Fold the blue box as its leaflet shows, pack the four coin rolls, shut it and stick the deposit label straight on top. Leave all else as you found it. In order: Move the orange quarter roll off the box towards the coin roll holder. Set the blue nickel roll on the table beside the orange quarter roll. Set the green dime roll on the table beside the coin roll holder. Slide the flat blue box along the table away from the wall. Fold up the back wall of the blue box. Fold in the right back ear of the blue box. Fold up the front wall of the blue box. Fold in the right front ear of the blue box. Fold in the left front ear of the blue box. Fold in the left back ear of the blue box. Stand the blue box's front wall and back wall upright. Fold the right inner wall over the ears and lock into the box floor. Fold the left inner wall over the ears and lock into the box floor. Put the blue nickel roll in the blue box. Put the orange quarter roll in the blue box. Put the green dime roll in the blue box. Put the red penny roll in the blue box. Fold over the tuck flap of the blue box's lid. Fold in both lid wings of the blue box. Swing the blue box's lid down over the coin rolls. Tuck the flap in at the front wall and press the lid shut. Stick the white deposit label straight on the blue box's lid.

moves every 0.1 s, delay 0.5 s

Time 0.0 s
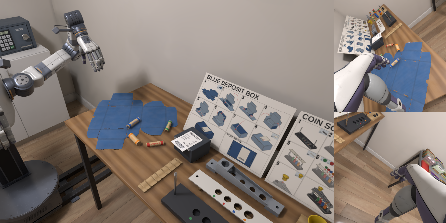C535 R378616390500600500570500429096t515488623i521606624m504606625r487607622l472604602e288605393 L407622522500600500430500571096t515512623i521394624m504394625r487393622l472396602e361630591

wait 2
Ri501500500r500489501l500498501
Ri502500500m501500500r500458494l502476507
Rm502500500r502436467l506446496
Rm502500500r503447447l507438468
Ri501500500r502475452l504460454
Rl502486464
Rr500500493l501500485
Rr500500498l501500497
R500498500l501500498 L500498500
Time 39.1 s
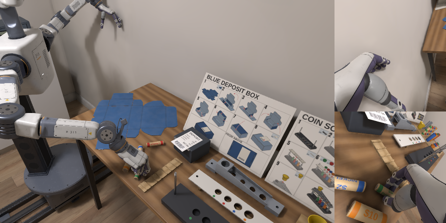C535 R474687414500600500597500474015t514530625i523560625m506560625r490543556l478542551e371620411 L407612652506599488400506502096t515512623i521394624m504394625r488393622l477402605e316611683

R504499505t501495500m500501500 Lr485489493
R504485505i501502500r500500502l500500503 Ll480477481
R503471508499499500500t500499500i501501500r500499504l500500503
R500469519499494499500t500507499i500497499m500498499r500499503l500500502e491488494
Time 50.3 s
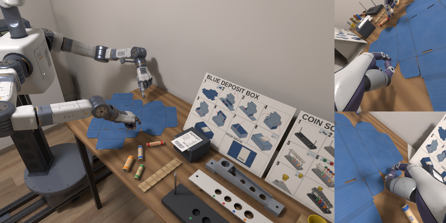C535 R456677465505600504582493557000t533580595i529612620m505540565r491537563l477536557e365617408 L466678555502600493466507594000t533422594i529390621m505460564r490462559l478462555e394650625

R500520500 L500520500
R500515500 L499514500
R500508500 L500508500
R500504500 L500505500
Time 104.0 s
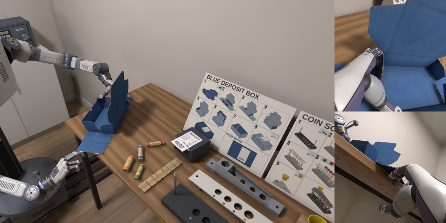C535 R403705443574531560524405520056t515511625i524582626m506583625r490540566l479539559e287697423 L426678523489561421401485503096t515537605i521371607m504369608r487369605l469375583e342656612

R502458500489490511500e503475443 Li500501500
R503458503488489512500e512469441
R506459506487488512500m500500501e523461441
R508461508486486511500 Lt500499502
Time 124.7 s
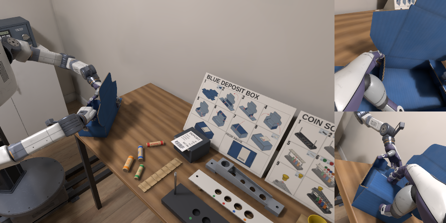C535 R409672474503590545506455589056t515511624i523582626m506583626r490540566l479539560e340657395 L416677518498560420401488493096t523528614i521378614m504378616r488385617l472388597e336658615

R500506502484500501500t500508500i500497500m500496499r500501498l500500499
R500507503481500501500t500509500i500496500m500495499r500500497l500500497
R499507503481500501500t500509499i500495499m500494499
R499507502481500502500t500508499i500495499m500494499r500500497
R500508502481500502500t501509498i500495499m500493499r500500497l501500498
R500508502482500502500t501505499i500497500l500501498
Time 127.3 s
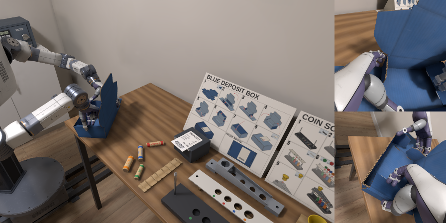C535 R409676472500598480507520598041t515522624i524577625m507577624r490543557l478541552e355641402 L415677518498560420401488493096t523528614i521378614m504379616r488385617l472388597e336658615

Rt502522494i499486498m499486498
R500515491t502523494m499485498
Rt502524493i499485497
R501514492
Rt502526492i499484497m499483497
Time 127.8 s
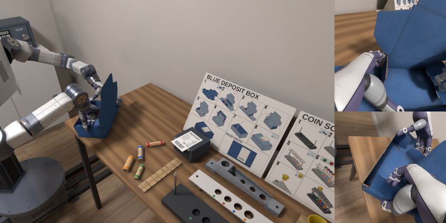C535 R409676472499598480507520598040t515522624i524576625m506577624r490543556l478542551e355641402 L415677518498560420401488493096t523528614i521378614m504379616r488385617l472388597e336658615

Rt502527492i499483497
Rt503528491
Rt503529490i499482496m499482496
Rt503530490r500500499
hold
Rt502525492i499484497m499484497r500501499l500501499
R501515492t502521494i499486498m500486498
R501516492t501518495i499488498m500487498
Rt501517496m500488499
Rt501515497i499489499m499489499
R500516492i499490499
Rt501514497
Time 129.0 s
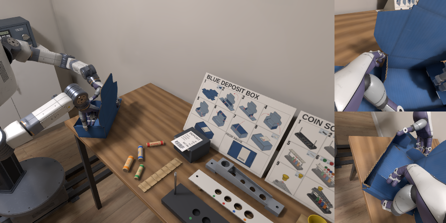C535 R409676472499598480507520598040t515522624i524576625m507577624r490543556l478542551e355641402 L415677518498560420401488493096t523528614i521378614m504379616r488385617l472388597e336658615

Rm500490499
Rt501513497i499491499
Rt502522494i499486498m500486498l501499500
Rt503532489i498481496m499481496
R501515492t503533489
Ri498481496
R501514492
Rl500501500
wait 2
Rt503527492i499483497m500483497r500500499
R501515492t502523494i499486498m500485498
Rt502520495i499487498m500487498
R500516492t501518495i499488498m499488498
Rt501516496i499489498m499489499
Rt501515497i499490499
R501516492m500490499
Rt501514497
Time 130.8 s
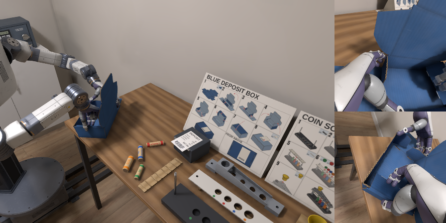C535 R408676472499598480507520598040t515522624i523576625m506576624r490543556l478542551e355641402 L415677518498560420401488493096t523528614i521378614m504379616r488385617l472388597e336658615

Ri499491499
Rt502523494i499486498m499486498r500500501l501499500
Rt503532489i498481496m499481496
R501515492t503533489
hold
R501514492r500500499
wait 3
Rt503527492i499484497m500484497l500501500
R501515492t502523493i499486497m500486497
Rt502520495i499487498m500487498
R501516492t501518495i499489498m499488498
Rt501517496m500489499
Rt501515497i499490499
Rm500490499
Rt501514497i499491499
hold
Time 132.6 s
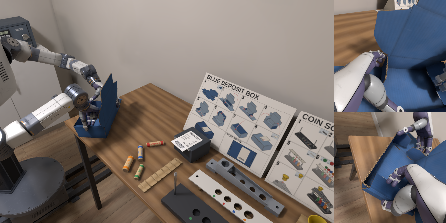C535 R409676472499598480507520598040t515521624i524576625m507576624r490543556l478542551e355641402 L415677518498560420401488493096t523528614i521378614m504379616r488385617l472388597e336658615

R501515493 L503503500501501501500t494499500r500499499l500499499
R501512494497500501500t501513497m499491499 L503500500500501504500t494500500i500501500m500499499r500497498l500497497
R501509496498500501500 L503497500499501507500r500494496l500495496e506491501
R501507497 L503496500499501507500t495502499r500494496l500493494
R501505498498500501500 L502496500499503505500t497508494i500492492m500491492r500488490l498490491
L500498501499505503500t498509492i500490491
R501505498499500500500 L499500502498506501500i500490491
L499502502498507500500i500497497r500497497l499496495
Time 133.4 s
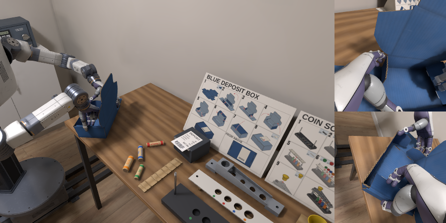C535 R409676472499598480507520598040t515521624i524575625m506576624r490543556l478542551e355641402 L416677518495559419402482493096t518527614i521378614m504379616r488382615l472388596e338657615

L499503503498508499500i500501501l499496495
L499503503498508499500
L499504503498508498500
L499504501497507497500l499497497
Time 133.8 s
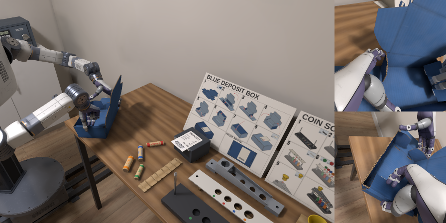C535 R409676472499598480506520598040t515520624i523574625m506575624r490543556l478542551e355641402 L415675519487557419403477500096t515536607i521369606m504370608r487371606l471380589e339654616

L499505500497506496500i500502502
L498506498497504494500i501503502
L498508497498502492500i501504503
L498508496497501492500i502505504
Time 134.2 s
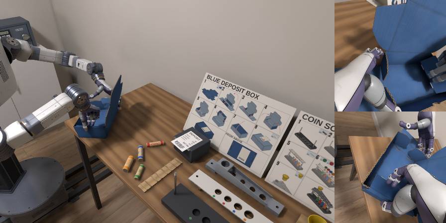C535 R409676472499598480506520598040t515520624i523574625m506575624r490543556l478542551e355641402 L414676520479555419403479511096t515537606i521368605m504370608r487369604l470377586e338654616

L498508494497499493500i502506504
Ri500494499 L498506493498497495500i502506505
R500505499503500500500t501514498i500495499m500494500r500500501 L498504492499496497500i502507505
R499505499510500500500t500508499i500498500m500497501r500498503l501498502 L498503491498495498500
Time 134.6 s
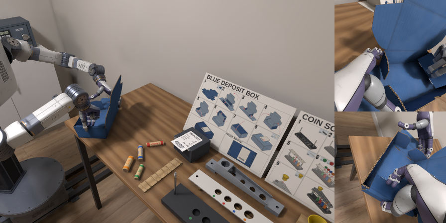C535 R409676472499598480506520598040t515519624i523574625m506574624r490543556l478542551e355641402 L414678520480554418402488517096t515537606i520367604m504370608r487369604l469375583e336657617

R499504499516500500500t500497500i500505500m500504501r500499505l501499505 L498502491i502506505e499502500
R499503499518500500500t500495500i500508501m500507501r500498506l501498505 L498501493499499500500i503506505e501499500
R500500499519500499500t500495500i500508500m500508500 Li503507505
R500496499519500498500t499497500i500504500m500506500r500500502
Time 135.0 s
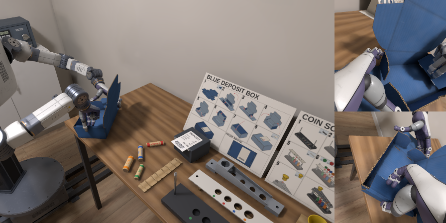C535 R409676472499598481506519598039t515519624i524573625m506574624r490543556l478542551e354641401 L414680519488553416401497512096t515537606i520369606m504370608r487369604l469375583e333659617

R500495498519500498500t499497500i500504500m500506500r500500502l500500502 Lt500498502i500503502r500506506l502505506
R500495498519500499500t499499500m500505500l500500502 L499500498t500496503i499503502m500501501
R501495498519501499500t499501500m500502500r500500502 L500500499t500495504m500502501
R500495497519501499500t499503500m500499500r500500502l500500502 L501500500500500501500
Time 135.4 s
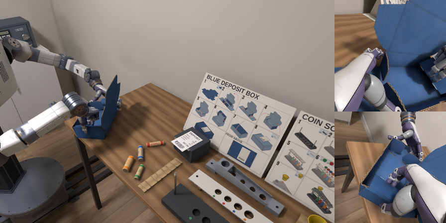C535 R408676472500600507506493600053t516511624i524579625m506580625r490541562l479540556e348647397 L414680517492551415400498508096t515537606i522371608m504370608r487369604l469375583e332660617

R500496497515500499500t499507500i500498500m500498500l500499501 Lr500501501
Rt500513500i500495500m500495500r500500499l500500499 L501499500m500501501
Rt501518499i500492499m500493499r500500497l500500497 Lt501498502i500503502l500501501
R500500502t500514499i500495499m500496499l501500497 L500500500500500500500t501497502m500501501r500501501
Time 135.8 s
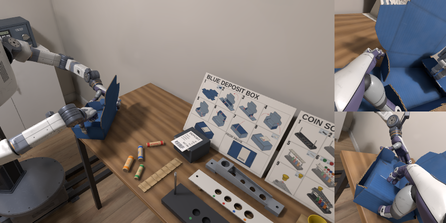C535 R408674472502595530507470595062t516507624i524582625m506585625r490541564l479540558e342653394 L414680517492551415400498508096t515534608i521372608m504370609r487375610l471380589e332660617

Rt500507500i500499500m500501500r500500497l501501498 Li501504503m500501501r500502501
Ri500502501r499500497l501501498 Lt502496502
Rt500504500l500500498
Rt500503500i500502500r500501498l500500498 Lt502497502
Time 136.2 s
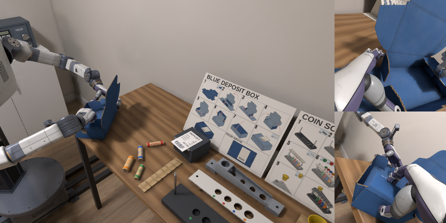C535 R408673471502591542507458590052t515512625i524577625m506579625r490541563l479540557e339656393 L414680518492551415400498508096t514533609i520372609m504372610r488376611l471380590e333659617

Rt500502500m500502500r500501499l500500499
Rt500502500r500501500l500500501
Rt500502500i500501500r500500501
Ri500501500r500499502l500500502
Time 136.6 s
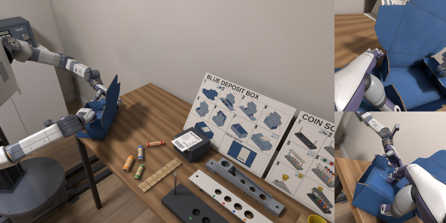C535 R408673471502591542507458590054t515511625i524579626m506581625r490541561l479540555e339656393 L414680518492551415400498508096t514532609i520372609m504373610r488378612l471381590e332659617

Rt500504500
Rt500508500i500499500m500498500
R499499500i500498500r500501499l501500499 L500500500t501498502
R497492493500501500500t500509499 L502497508t501499501i500502502r500498498l500499499
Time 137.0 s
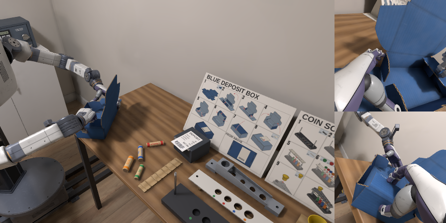C535 R408673472502591542506458590057t515509625i524580625m506583625r490542560l478540555e339656393 L414680518492551415400498508096t514532610i521373609m504373610r488378612l471381590e332659617

R495485485499502500500i500497500m500498500 L505493516500500501500t501503498i500500499m500498498r500494495l499496496
R494480480498503500500t501508499i500496500m500497500r500500499l500500499 L509490520501501505500t501505496i500497497m500497498r500492493l498494493
R493478481496504500500t501507500i500495500m500495500r500500499 L512490518501502511500i500496496
R492474485492508502500t500507500i500495500m500495500r500500498l500501499e493478481 L517488515501503517500
R491471491488512503500t500507499i500495499m500495499r499501498l500501498e496472481 L519488511502504521500t500501499
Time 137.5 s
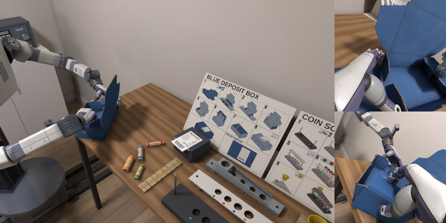C535 R408672471502591542507458590055t515510625i524580625m506581625r490541561l479540555e338656392 L414680518492551414400498508096t514532610i521373609m504373610r488378612l471381590e332659618

R488470499486515504500t500508499i499494499m500494499 L520487510502505522500
R486473506486519505500t500501500i500496500m500496500r500499507l500498506 L520488510502505522500
R486484515492523505500t500500501m500497501 L520488510501505522500
R486496523499526504500t499499501i501498501m500497501 L519489509501505522500
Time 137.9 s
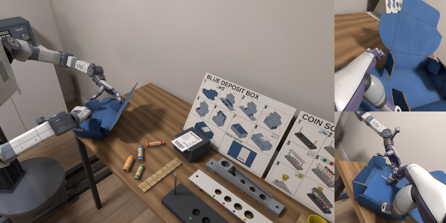C535 R406664464504592538512461592041t516520624i524575625m506578625r490541560l479540554e335650385 L418676526485551415401487510096t515536607i521371607m504370608r488370605l469376584e336654618

R485507528505527503500m500496501 L512493505501504514500
R484511532509528502500t500502500i500499500m500499500
R483513534510528501500t501509498i499495499m500496499r500500498l501501498
R484512535510528501500t500500501i499500500m500499500r500499500l501500500
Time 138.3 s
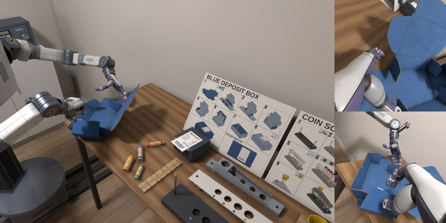C535 R401653463506598519535480592029t516527623i523569625m506572624r490541562l478540556e335639381 L425670530464544418411457516096t515536606i521370607m504370608r488369604l469375584e349648610

R485513534509528501500t500498500i500501500 L500501501
R486513534509529501500
R486513533509529501500t500498500r500500501
R485512534510529501500
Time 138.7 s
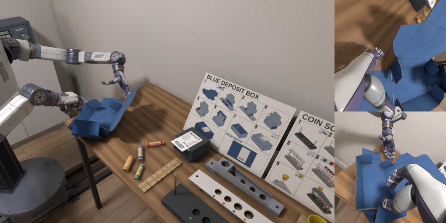C535 R395655475510597523568476570026t515527624i524567625m506569625r490541566l478539559e333643381 L429668532454538420420443519096t515536606i521370607m504370608r488369604l469375584e354646605

R485512534510529501500
R486512532508527501500
R491508521505518500500
R497503508
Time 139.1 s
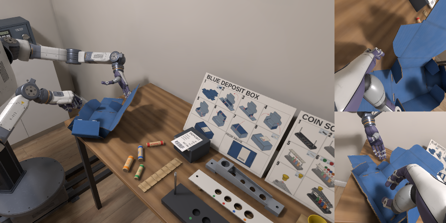C535 R388661491520593530591471530026t515526624i524568625m506567625r490540566l479539559e339657394 L429668532454538420420443519096t515536606i521370607m504370608r488369604l469375584e354646605

hold
hold
hold
hold
